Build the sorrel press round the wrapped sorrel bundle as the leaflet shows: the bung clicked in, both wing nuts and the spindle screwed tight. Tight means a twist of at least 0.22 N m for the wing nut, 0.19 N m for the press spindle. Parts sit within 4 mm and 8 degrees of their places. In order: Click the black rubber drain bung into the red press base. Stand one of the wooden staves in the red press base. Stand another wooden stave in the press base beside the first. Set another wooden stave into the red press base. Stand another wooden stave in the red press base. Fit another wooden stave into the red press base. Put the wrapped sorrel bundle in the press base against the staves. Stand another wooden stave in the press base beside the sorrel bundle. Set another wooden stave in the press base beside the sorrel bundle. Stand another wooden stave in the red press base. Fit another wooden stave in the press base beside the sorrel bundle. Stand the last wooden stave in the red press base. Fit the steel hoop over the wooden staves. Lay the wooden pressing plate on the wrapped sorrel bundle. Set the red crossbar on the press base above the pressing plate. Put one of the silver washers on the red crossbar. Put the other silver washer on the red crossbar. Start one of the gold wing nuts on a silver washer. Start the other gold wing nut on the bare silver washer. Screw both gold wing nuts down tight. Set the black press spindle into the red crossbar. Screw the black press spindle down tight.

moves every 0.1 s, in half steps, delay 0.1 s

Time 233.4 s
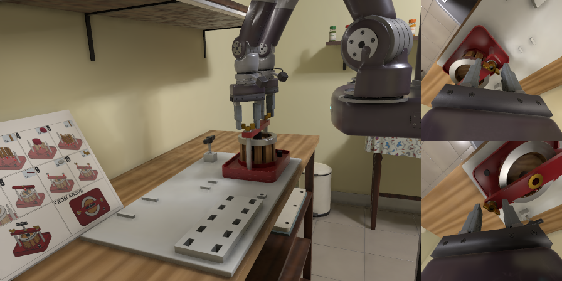C514 R546551535501600500436500423046e581436522 L526551491500600499405500468046e554439458

R501498498500390500500 L501500496500390500500
R503500499500404500460 L503500497500406500460
R503500499500482500460 L503498499501482498460
R503498499500566500460 L503498499501566498463
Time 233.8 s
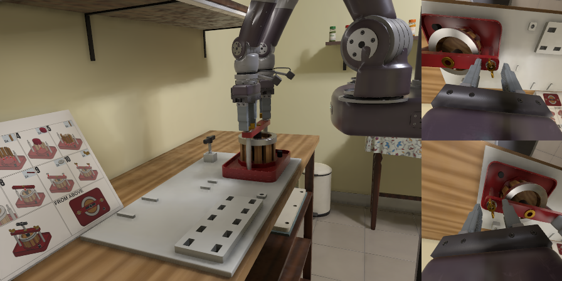C514 R546551535501600500510500400046e581436522 L526551491500600499456499410037e554439458

R501498498502604501483 L501498498500604500500
R501498498502612501500 L501498498502612501500
R501498498500612500500 L501498498502612501500
R501498498500610500500 L501498498500610500500
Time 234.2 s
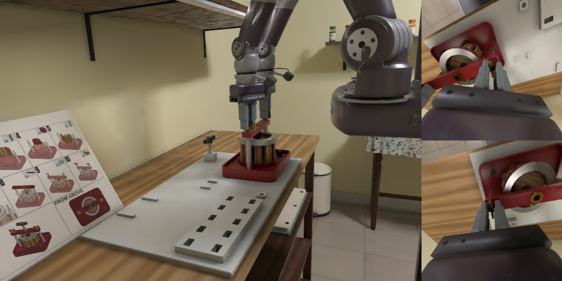C514 R546551535501600500448501414017e581436522 L527551491501600499411500454016e553440458

R501496498500610500500 L501498498500610500500
R501496498500610500500 L501498498502610501500
R501496498502610501500 L501498498502610501500
R503496499503610499500 L501498498500610500500
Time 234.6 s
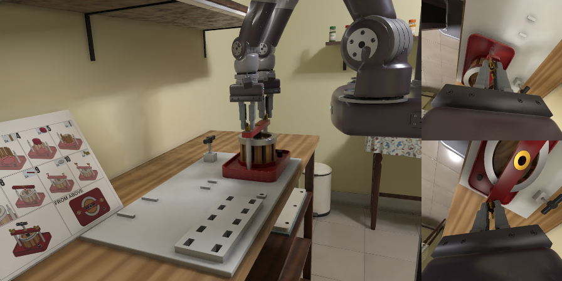C514 R546551535501600500400501492017e581436522 L527551491501600499411501545016e553440458

R503496499500610500500 L501498498500610500500
R503496499500608500500 L499498497502608501500
R503496499500598500500 L499498497502598501500
R503496499500586500500 L499498497500586500500
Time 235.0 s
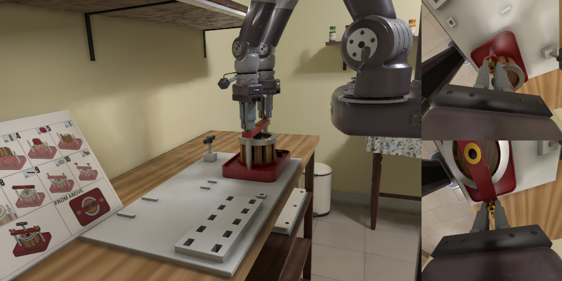C514 R546551535501600500426501567017e581436522 L527551491501600499472501596016e553440458

R503496499501574498500 L499496497500574500500
R501496498501564498500 L499496497500564500500
R501496498502556501500 L501496498500556500500
R501496498502548501500 L501496498500548500500
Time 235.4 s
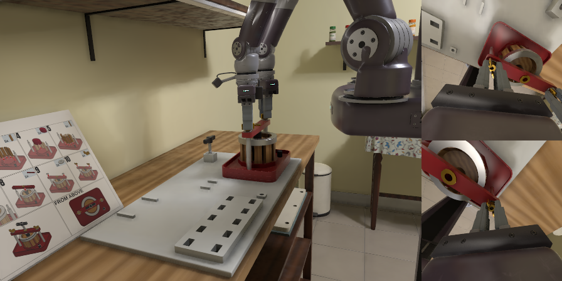C514 R546551535502600500466501594016e581436522 L527551491501600499520501598016e553440458

R501496498500542500500 L501496498502542501500
R501496498500534500500 L501496498502534501500
R501496498500520500500 L501496498500520500500
hold
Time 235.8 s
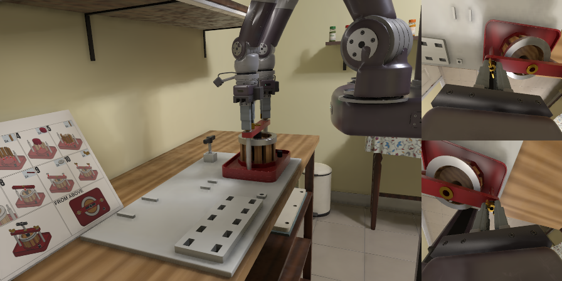C514 R546551535501600500495500600016e581436522 L527551491501600499548500587016e553440458

hold
R501496498500504500514 L501496498500504500514
hold
hold
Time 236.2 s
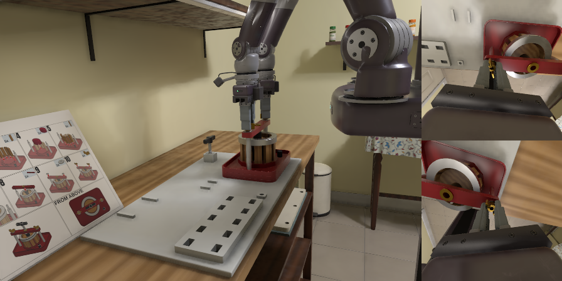C514 R546551535501600500498500600030e581436522 L526551491501600499551500586030e553439458

hold
R503496499 L501496498
R503478499 L501478498
R501458498 L501458496
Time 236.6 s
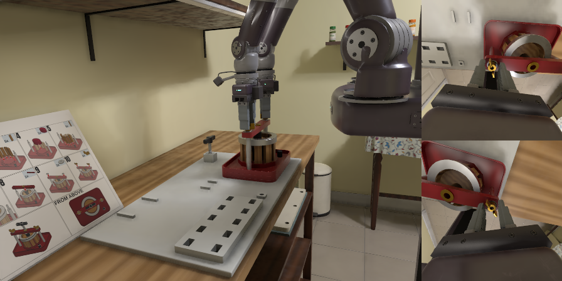C514 R546550535501600500499500600030e581435522 L526550491501600499552501585030e553439458

R497456495502498501500 L502456492500496500500
R492468491500494500500 L497466489500492500500
R479486487500486500500 L488480479500486500500
R464500480500478500503 L481492468502478501500
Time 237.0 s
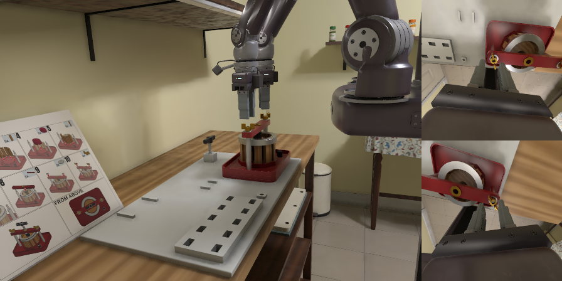C514 R544542534501600500496500600030e586432520 L526542490500600499548500588030e556435454

R453510476499470502500 L478500459500470500500
R447516474499466502506 L475504454500466500500
R444518473499464502500 L474504451500466500500
R443520475499464502510 L476506452500466500500
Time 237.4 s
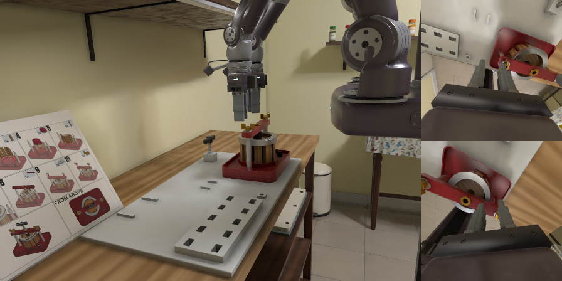C514 R533545530501600500473500596032e579435518 L520543481501600501527499596030e554434449

R442520479499464502500 L476508452499466502500
R440522483499464502504 L474508451497466501500
R441532487499466502500 L477508455498468499500
R444542492499466502500 L480508460500470500500
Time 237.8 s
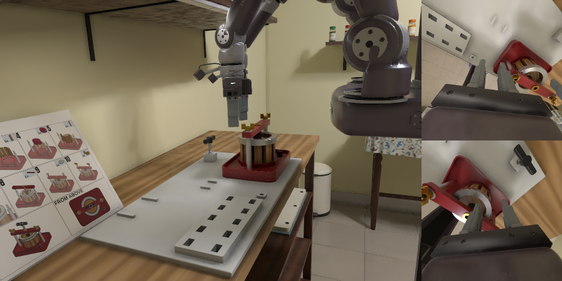C514 R519552525501600500446501584044e566445517 L514545470501600501498499600030e550434444

R446552499499468502500 L485504470499478502500
R453556503501472503500 L490502480497486501500
R459542510501476504500 L496500488498492499500
R461522515499476504503
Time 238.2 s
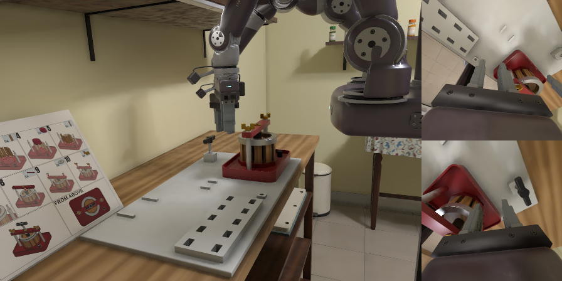C514 R509562525501600500430501572044e559455517 L511546465501600500486500599030e548434442

R460508525499472502500
R457502534501466503500 L502500501499500502500
R464502541501468503500 L502500501
R472504541499472502500
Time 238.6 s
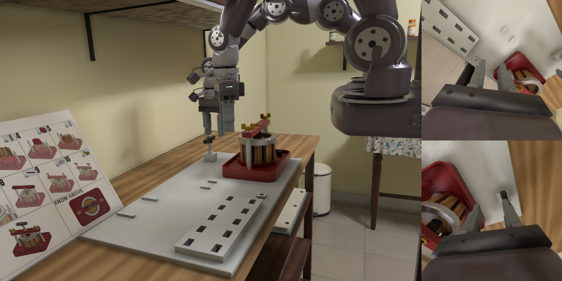C514 R499564531500600500416500554047e553463520 L510546465500600500485500599030e548434442

R482506534499478502500
R492508525502484501500
R498504512502492501500
R499500504
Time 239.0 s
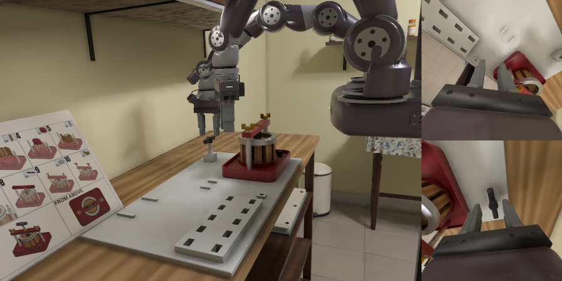C514 R496566538501600500409501541047e551469524 L511546465500600500485500599030e548434442

R499496502
hold
hold
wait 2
R503510499500498500500
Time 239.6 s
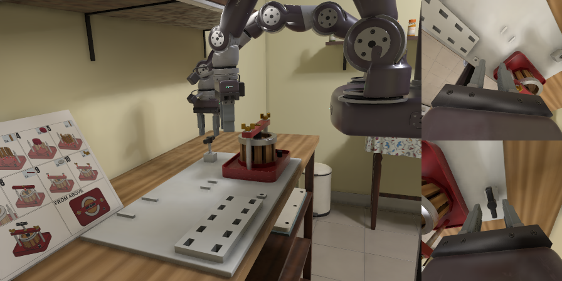C514 R495565539500600500409500541047e551469525 L511546465500600500485500599030e548434442

R502520501
R502528501500498500500
R504532501
R504528499
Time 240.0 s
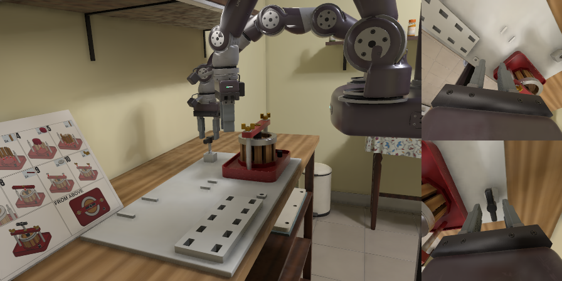C514 R495570539500600500408500540047e550472525 L511546465500600500485500599030e548434442

R503520499
R500510500
R502506501
hold
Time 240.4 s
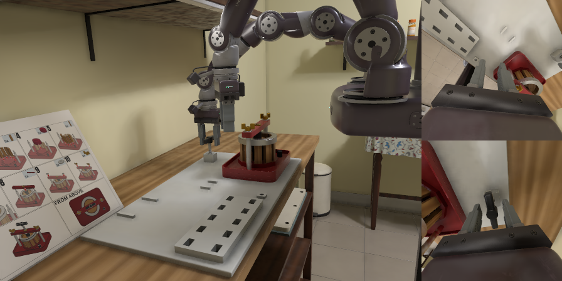C514 R495575539500600500408500539047e549476525 L511546465500600500485500599030e548434442

R503498499
R503498499499500502460
R503498499500500500460
R502498501500500500468
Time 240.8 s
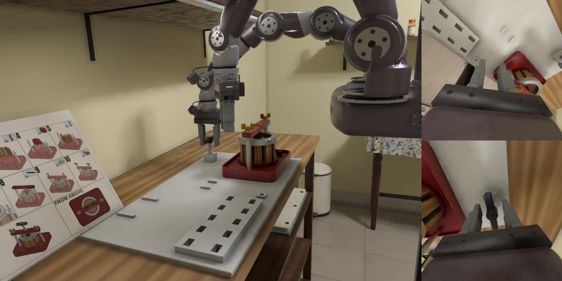C514 R495575539500600500408500539032e549476525 L511546465500600500485500599030e548434442

hold
R503494499
R501472498
R501450498
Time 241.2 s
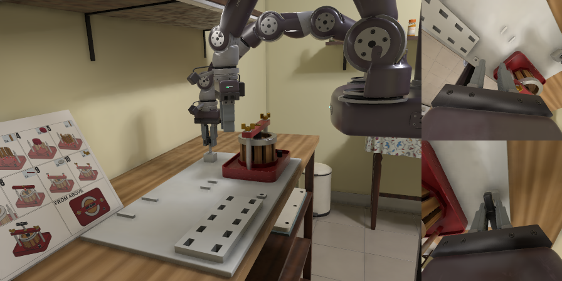C514 R496574539500600500408500539021e550474525 L511546465500600500485500599030e548434442

R503446497500498500500
R506456496500492500500
R508472490500484500500
R509488484500476500500
